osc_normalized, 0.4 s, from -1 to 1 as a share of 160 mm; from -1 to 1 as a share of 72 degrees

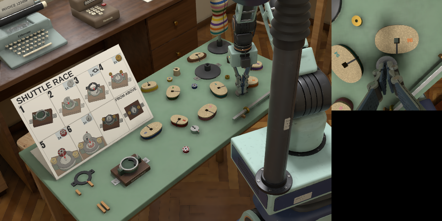R 500 -78 28, 0 0 -100, -21 -98 0, 3. Base. Camera -658 535 1042, 74 -19 -65, -33 -94 -10

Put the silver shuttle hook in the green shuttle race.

[-0.020, 0.045, 0.200, 0.000, 0.000, 0.037, 1.00, 0.000, 0.000, 0.000]
